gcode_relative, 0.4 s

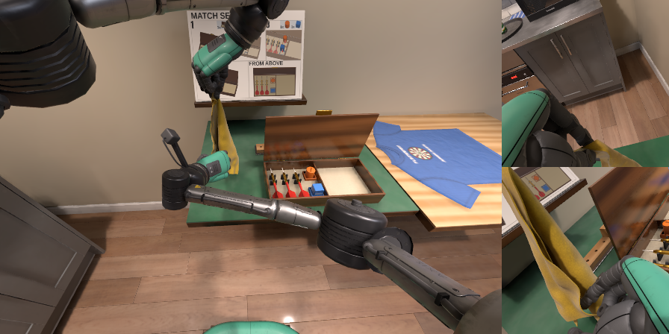R 555 119 145, 79 34 -51, 39 -92 0, 12, tips 15 28 124, 15 66 126, 6 43 74, -10 41 66, -21 39 60. L 581 88 330, 23 7 -97, 26 -97 -1, 0, tips 12 -42 124, 17 -53 126, 7 -45 63, -10 -43 56, -22 -42 51. Base. Head 0 39. Camera 127 -1 511, 72 0 -69, -1 -100 0

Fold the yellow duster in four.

T1 G91 G1 X1.3 Y-1.0 Z1.1 A0.0 B0.0 C0.0 S4.0
T1 M100 (thumb) -0.1 5.3 0.6
T1 M100 (index) -0.1 -6.6 -0.1
T2 G91 G1 X0.0 Y0.0 Z0.0 A0.0 B0.0 C0.0 S0.1
